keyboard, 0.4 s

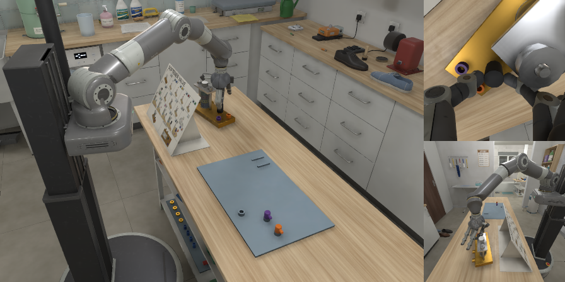R 42 848 1580, 0 100 0, 20 0 98, 29, tips 0 -28 175, 30 120 161, 0 24 177, -30 119 162. Base. Camera 936, 0 57 82, 100 0 0

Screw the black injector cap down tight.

> e16 x17 thumb 0 14 -5 index 0 -9 7 middle 0 -20 -9 ring 0 -10 7
